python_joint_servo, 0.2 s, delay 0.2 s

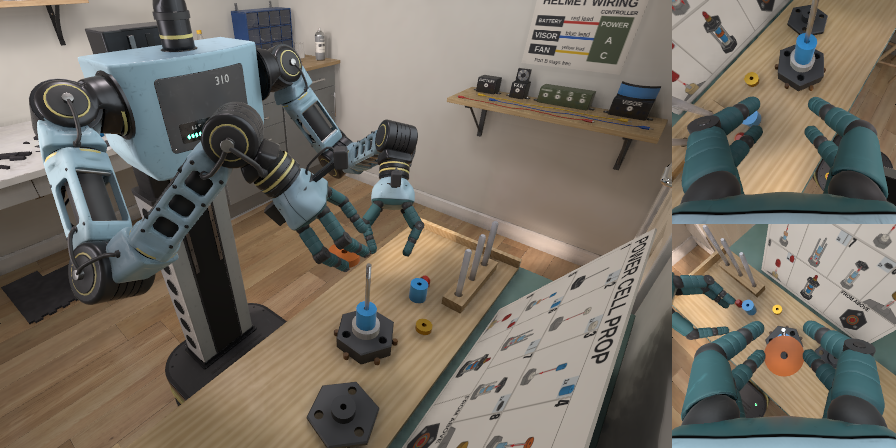R joints 42 17 -25 112 41 -97 95, 545 -70 224, 51 41 -76, 63 -78 0, 40, tips 19 -28 131, 19 28 131, -19 29 131, -19 -29 131. L joints 22 20 -18 111 50 -84 66, 521 83 115, 38 -58 -72, -84 -55 0, 49, tips 19 33 131, 19 -33 131, -19 -33 131, -19 33 131. Torso joints 691. Base. Camera 814 -416 553, -54 63 -56, 76 65 -1
right.servo_j([0.733, 0.304, -0.439, 1.962, 0.723, -1.698, 1.662])
right.gripper.move(0.040)
right.move_thumb(0.019, -0.028, 0.131)
right.move_index(0.019, 0.028, 0.131)
right.move_middle(-0.019, 0.029, 0.131)
right.move_ring(-0.019, -0.029, 0.131)
left.servo_j([0.382, 0.356, -0.308, 1.936, 0.877, -1.458, 1.151])
left.gripper.move(0.049)
left.move_thumb(0.019, 0.033, 0.131)
left.move_index(0.019, -0.033, 0.131)
left.move_middle(-0.019, -0.033, 0.131)
left.move_ring(-0.019, 0.033, 0.131)
torso.move(0.691)
base.move(0.000, 0.000, 0.000)

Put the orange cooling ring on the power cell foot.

right.servo_j([0.764, 0.270, -0.470, 1.886, 0.698, -1.663, 1.651])
right.move_middle(-0.019, 0.021, 0.130)
right.move_ring(-0.019, -0.022, 0.130)
left.servo_j([0.382, 0.356, -0.307, 1.935, 0.878, -1.458, 1.150])
left.gripper.move(0.050)
left.move_middle(-0.019, -0.034, 0.131)
